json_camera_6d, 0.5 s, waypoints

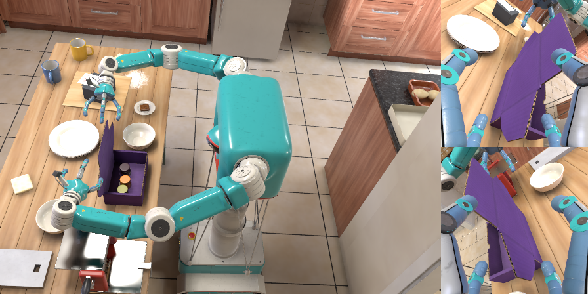R -461 -122 1606, -3 95 -30, -29 28 91, 106, tips 0 -60 124, 60 0 123, 0 59 123, -60 0 123. L -475 100 1428, -1 -48 88, 31 -83 -45, 106, tips 0 60 123, 60 0 123, 0 -60 123, -60 0 123. Base. Camera 2329, 11 -64 -76
{"right": {"position": [-0.461, -0.122, 1.606], "rotation": [-0.956, -0.111, -0.272, -0.292, 0.278, 0.915], "gripper": 0.106, "thumb": [0.000, -0.060, 0.124], "index": [0.060, 0.000, 0.123], "middle": [0.000, 0.059, 0.123], "ring": [-0.060, 0.000, 0.123]}, "left": {"position": [-0.475, 0.100, 1.428], "rotation": [-0.950, -0.268, -0.163, 0.313, -0.834, -0.454], "gripper": 0.106, "thumb": [0.000, 0.060, 0.123], "index": [0.060, 0.000, 0.123], "middle": [0.000, -0.060, 0.123], "ring": [-0.060, 0.000, 0.123]}, "base": [0.000, 0.000, 0.000]}

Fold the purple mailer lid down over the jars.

{"right": {"position": [-0.469, -0.111, 1.609], "rotation": [-0.948, -0.109, -0.298, -0.317, 0.316, 0.894], "gripper": 0.106, "thumb": [0.000, -0.060, 0.123], "index": [0.060, 0.000, 0.123], "middle": [0.000, 0.060, 0.124], "ring": [-0.060, 0.000, 0.124]}, "left": {"position": [-0.476, 0.101, 1.428], "rotation": [-0.950, -0.268, -0.162, 0.313, -0.834, -0.455], "gripper": 0.107, "thumb": [0.000, 0.060, 0.123], "index": [0.060, 0.000, 0.123], "middle": [0.000, -0.060, 0.123], "ring": [-0.060, 0.000, 0.123]}, "base": [0.000, 0.000, 0.000]}
